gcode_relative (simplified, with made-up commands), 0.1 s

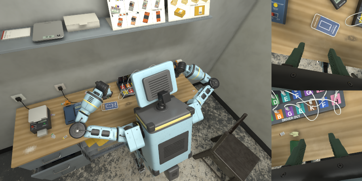R 448 -342 1084, 33 1 -94, -1 -100 -1, 54. L 430 334 1103, 25 0 -97, 0 -100 0, 55. Base. Camera -237 408 2036, 54 -30 -78, -41 -91 6

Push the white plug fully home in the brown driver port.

T1 G91 G1 X-4.5 Y-1.0 Z5.6 A0.1 B0.9 C0.0 S53.7
